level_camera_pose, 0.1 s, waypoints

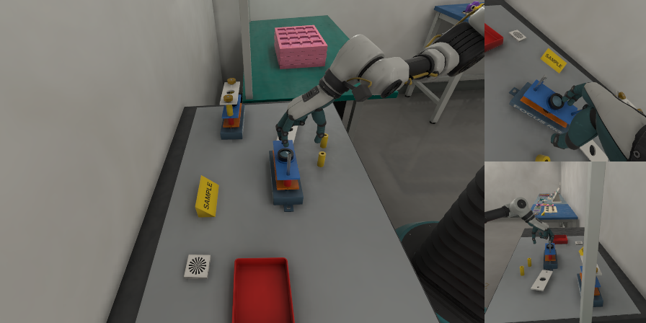R 124 410 523, 1 100 0, -100 1 2, 66, tips 15 6 124, 24 87 125, 7 87 125, -10 40 66, -21 40 60. Base. Camera 538, -5 67 74, 100 7 0
R531603381501600500400501502066t500500500i500500500m500500500r500500500l500500500 B500500500

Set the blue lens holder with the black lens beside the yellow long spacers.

R521609377500600500400500503066l499500499
